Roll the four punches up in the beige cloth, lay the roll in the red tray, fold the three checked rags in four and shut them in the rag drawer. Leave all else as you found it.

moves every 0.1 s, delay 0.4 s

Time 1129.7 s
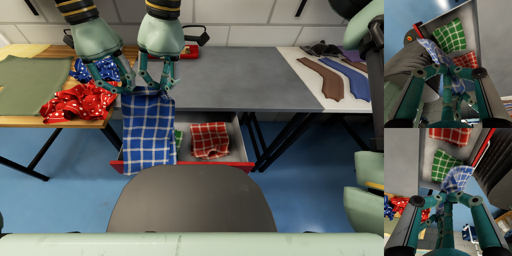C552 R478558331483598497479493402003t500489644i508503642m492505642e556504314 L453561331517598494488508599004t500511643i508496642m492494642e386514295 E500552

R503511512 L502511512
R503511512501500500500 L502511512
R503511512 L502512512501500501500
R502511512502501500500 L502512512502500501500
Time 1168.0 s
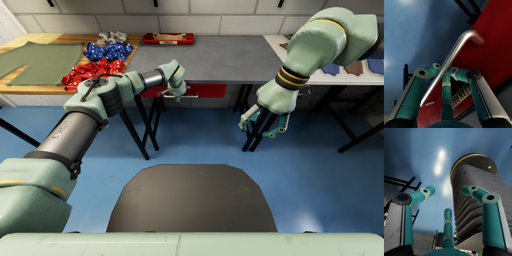C551 R550582320484599496479492403059t500463647i533519647m468519647e622519292 L483625411500587549414475545000t500504644i508497644m498494645e440561327 E500552

L500496498t500490493i483508489m515512487
L500496497t500503499i496501498m500504497
L499496496t500509502i503497502m492499501
L499496495t500511502i507494502m489497501
Lt500508502i506494502
L499497496t500509502i507494501m489496501
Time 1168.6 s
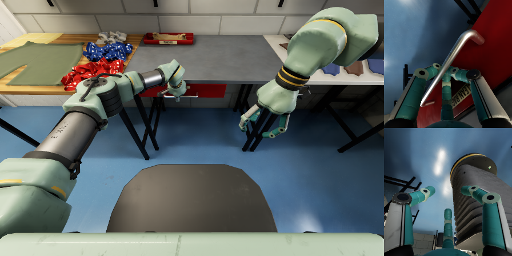C552 R547585318484599496479493403059t500463647i533519647m468519647e620522290 L481628408500587550414475545000t500505644i508497645m497495646e437563325 E500552

L498498496t500509501i504497500m490497501
L498498496t500510501i503498500m489496501
L498498496t500510501i503499500m489496501
L499498496t500509501m490497501
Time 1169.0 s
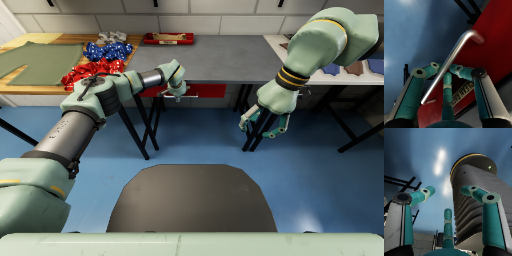C552 R547585318484599496479493403059t500463647i533519647m468519647e620522290 L481627407500587550415474545013t500514646i514492647m489492646e436562325 E500552

Lt500509501i504498500m491497501
L499498497
L499498496t500507501i504498500m493498501
L499498496
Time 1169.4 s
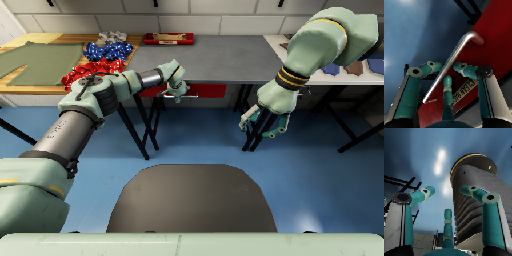C552 R547585318484599496479493403059t500463647i533519647m468519647e620522290 L481626406500587550414474545029t500523646i518489647m480488646e434562325 E500552

L499498496t500503501i500500499m497500500
Lt500493498i493504497m508505497
Lt500484494i484509492m519511492
Lt500477490i476514486m528515486
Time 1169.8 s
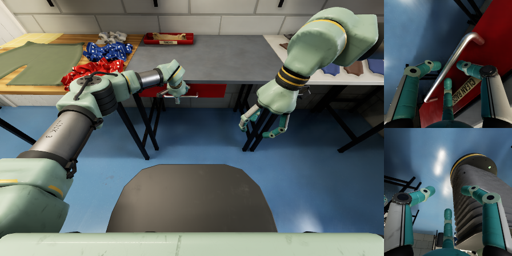C552 R547585318484599496479493403059t500463647i533519647m468519647e620522290 L481626406500587550414474545041t500530647i522487647m474485647e434562325 E500552

Lt500483493i482511489m521511489
Lt500510505i512493505m488492506
Lt500517508i516491506m482486510
Lt500519507i519489506m478484510
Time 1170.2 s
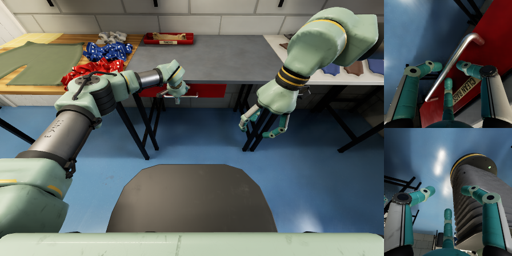C552 R547585318484599496479493403059t500463647i533519647m468519647e620522290 L481626405500587550414475545020t500521643i514492643m484492642e433562325 E500552

L499498497t500506502i508495502m491494503
L499497497i500500499m499500500
L499495496501500499500t500498499i496502499m503502498
L499492495i497502499m502502499
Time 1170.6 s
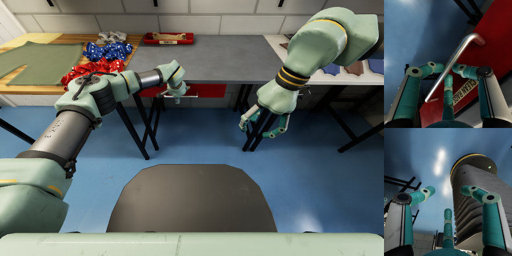C552 R547585318484599496479493403059t500463647i533519647m468519647e620522289 L481626405500587550414474545034t500525646i522487646m479488646e433561325 E500552

L499491494
Rt500498500i502501500m498501500 L500487493t500501500i501500500
L499483490i501500500
Rt500496500i504502500m496502500 L499478487t500503500i502499500m498499500
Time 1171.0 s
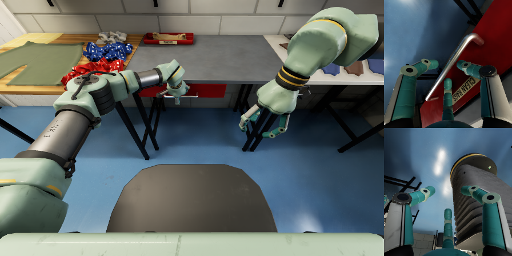C552 R547585318484599496479493403059t500463647i533519647m468519647e620522290 L481625404501587550414475545041t500528647i525485647m475485647e432561325 E500552

L498474484
Rt500495500i504502500m496502500 L497473482t500504500i504498500m496497500
L495473480t500503500i503498500
Rt500495500i504502500m496502500 L494475479t500505500i505497500m495497500
